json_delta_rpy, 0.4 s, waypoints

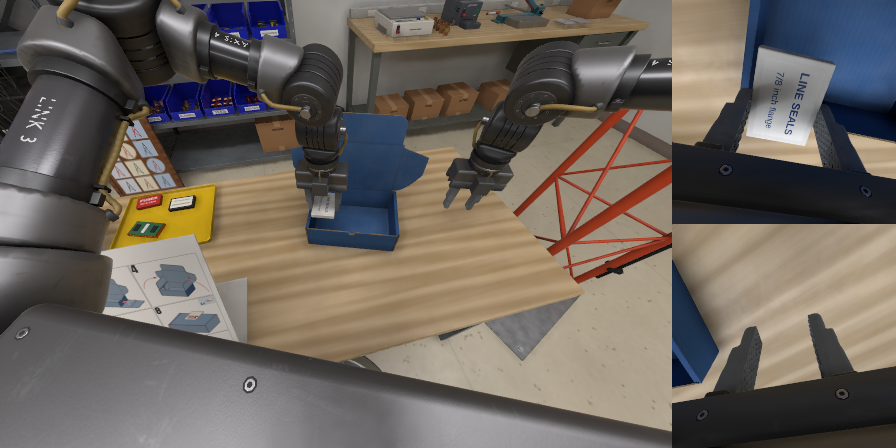R 548 -226 136, 3 0 -100, 7 -100 0, 44. L 488 108 131, 0 1 -100, 7 -100 -1, 56. Base. Head 10 54. Camera 123 13 559, 59 10 -80, 17 -98 0

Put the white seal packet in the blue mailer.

{"left": {"position": {"x": 14.9, "y": -116.4, "z": -32.1}, "rotation": {"roll": -0.3, "pitch": -0.2, "yaw": 0.0}, "grip": 0.43}}
